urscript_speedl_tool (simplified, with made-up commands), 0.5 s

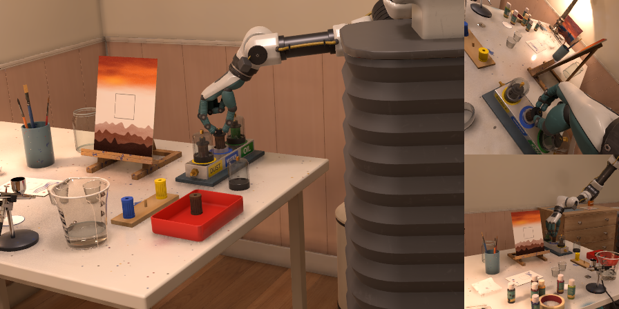R -63 505 1774, 0 100 0, -98 0 18, 16, tips 15 32 123, 23 63 125, 6 63 125, -10 40 65, -21 39 58. Base. Camera 1338, -2 31 95, 100 6 0

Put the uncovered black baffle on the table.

speedl(in_tool([-0.001, 0.000, -0.002, 0.00, 0.00, 0.00]), a=5)
rq_move(198)
set_thumb([0.000, 0.000, 0.000])
set_index([0.000, 0.000, 0.000])
set_middle([0.000, 0.000, 0.000])
set_ring([0.000, 0.000, 0.000])
set_little([0.000, 0.000, 0.000])
set_base([0.000, 0.000, 0.000])
